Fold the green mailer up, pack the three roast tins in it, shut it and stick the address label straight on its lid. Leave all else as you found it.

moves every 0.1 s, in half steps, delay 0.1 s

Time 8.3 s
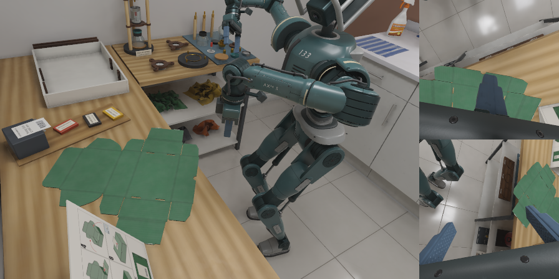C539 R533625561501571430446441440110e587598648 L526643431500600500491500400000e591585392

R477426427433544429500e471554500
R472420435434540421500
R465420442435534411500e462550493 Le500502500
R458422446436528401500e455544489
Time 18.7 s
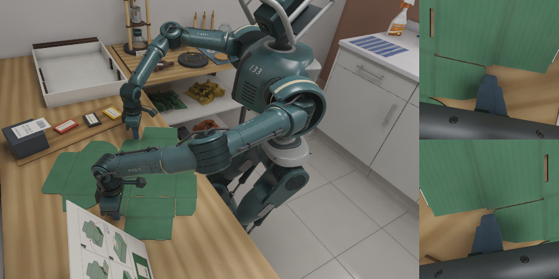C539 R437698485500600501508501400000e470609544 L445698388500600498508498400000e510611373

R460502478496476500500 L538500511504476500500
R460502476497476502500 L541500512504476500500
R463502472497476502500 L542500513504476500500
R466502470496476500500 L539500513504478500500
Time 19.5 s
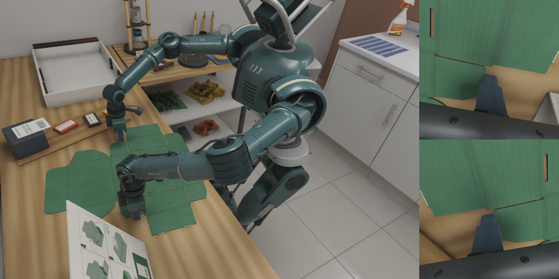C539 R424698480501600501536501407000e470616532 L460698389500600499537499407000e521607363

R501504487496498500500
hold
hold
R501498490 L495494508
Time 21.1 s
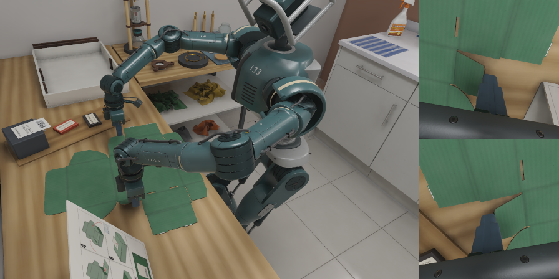C539 R424689478500600500537500407000e469610533 L459688391500600500537500407000e522604362

R490560521 L509562477e499522498
R492544503 L503544493e493514504
R492514488 L494514506
R497482481 L493484514
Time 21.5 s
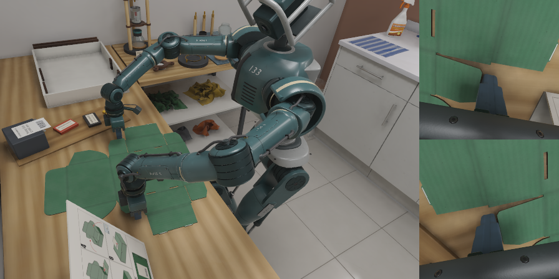C539 R422697480500600500537500407000e470616533 L460697389500600500537500407000e522607362

R501464483e500474488 L492466517
R508458476 L490456525
R514460470 L487458532
R517466460 L485464539
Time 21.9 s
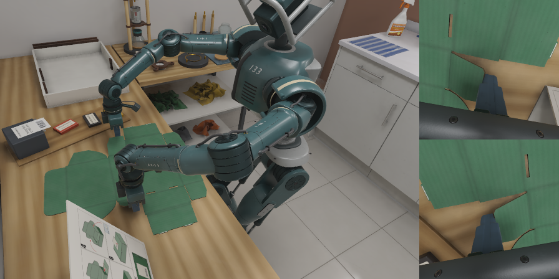C539 R423689475500600500537500407000e470611529 L458689393500600500537500407000e520603363

R518470455 L482468545
R522478445 L478476555
R521486444497500499500 L477486556503500501500
R523500444490500495500 L477502556509500503500
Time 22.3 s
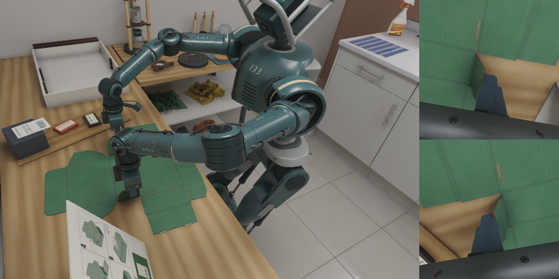C539 R427684465500600499537499407000e470609523 L454684404500600500537500407000e515602368

R523514447480500491500 L477516553519500507500
R519528452477500491500 L480526546523500509500
R516534459477500491500e502530499 L484532541524500511500
R513536468478500493500e500528500 L487538532523500509500
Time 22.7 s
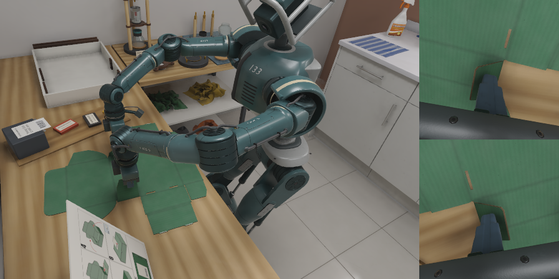C539 R431689455506599485537484408000e471615521 L450688414494599515536516408000e514607369

R510536475481500493500 L491540523519500507500
R506534484488500496500 L494534513510500505500
R503528491 L495526508504500502500
R502516496499500498500 L498514504
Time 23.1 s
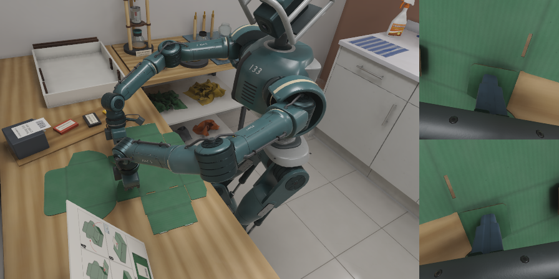C539 R433695451509597476536474410000e471620521 L448695417490597524536525410000e514612369

R502498499 L500498500
R499456503 L501454497
R502412511501500502500 L507412493e516450485
R517398534505500504500e492424553 L535398492494500499500e531432475
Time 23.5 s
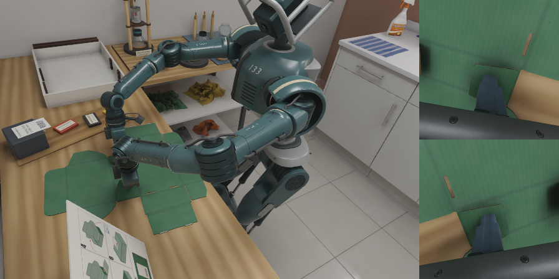C539 R433690451510597476536474410000e471619522 L448690417491597524536526410000e514612368

R539416560512500504500 L568416487490500495500e543436470
R552450583516500506500 L594448480486500493500
R559478598516500506500 L610478471486500493500
R560496604515500505500 L615498468486500493500
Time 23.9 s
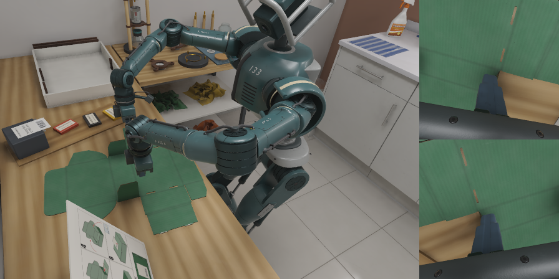C539 R442675466505599485537484408000e470602541 L466675413494599515536516408000e527598360

R560502607517500504500e519464585 L615502468486500493500e568488461
R559504605518500505500e524466577 L615504468484500494500e566490466
R559508602516500506500e527474575 L614508469484500494500e570502464
R563526593512500504500e526490569 L609526477488500493500e565530468
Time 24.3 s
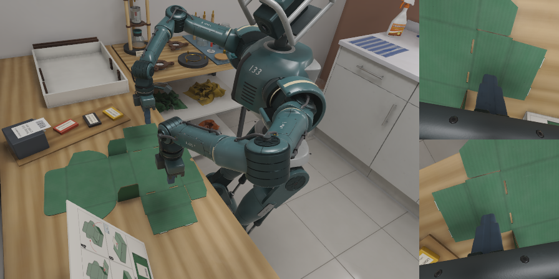C539 R455676488501600496537496407000e475595558 L490675406497600504537505407000e541597352

R563550578508500502500e520506556 L599550488491500494500e554544472
R556576557 L579578497e535554480
R544590536 L557590504e510554493
R525580517 L532580505
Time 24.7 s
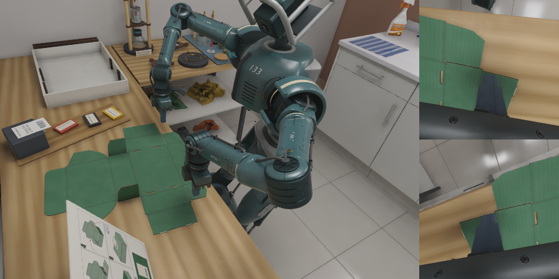C539 R466690501500600499537500407000e477599566 L507689404500600500537500407000e549608348

R509556503 L509556503
R500528500 L500528500
L500510500
R500500500
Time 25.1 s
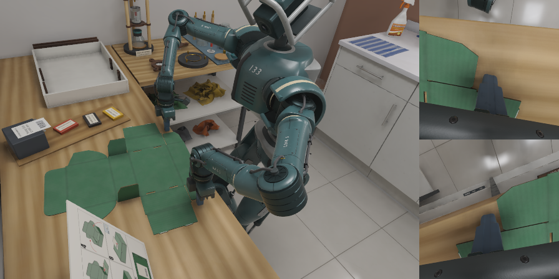C539 R468698501500600500537500407000e476604565 L508697405500600500537500407000e547611348

hold
L498500501
R501502494 L496502505
R505506490 L495506510
R506506487 L494504513
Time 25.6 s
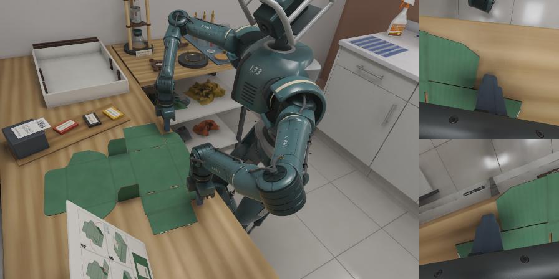C539 R468698500500600500537500407000e476604564 L508698406500600500537500407000e546611348

R504502488 L496502512
R503500491 L497500509
R503500491 L497500509
L495500508
